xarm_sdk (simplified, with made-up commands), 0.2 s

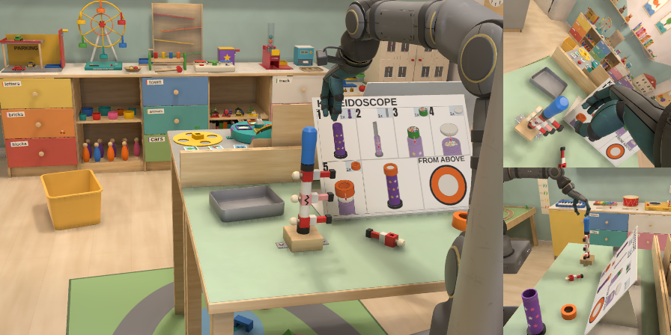R 528 -48 292, -1 0 -100, 98 -21 -1, 27, tips 14 26 103, 18 65 106, 4 65 105. Base. Camera -361 519 547, 86 -38 -34, -40 -92 3
arm.set_servo_cartesian([528.0, -47.8, 292.1, -179.6, 0.1, 77.8])
arm.set_gripper_position(280)
arm.move_thumb(13.8, 25.6, 102.7)
arm.move_index(17.7, 65.0, 105.6)
arm.move_middle(3.6, 64.6, 104.7)
base.move(0.0, 0.0, 0.0)

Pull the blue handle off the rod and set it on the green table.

arm.set_servo_cartesian([549.9, -30.3, 290.1, -180.0, -0.1, 77.1])
arm.set_gripper_position(439)
arm.move_thumb(13.0, 12.3, 104.5)
arm.move_index(17.7, 66.5, 105.7)
arm.move_middle(3.5, 66.9, 105.1)
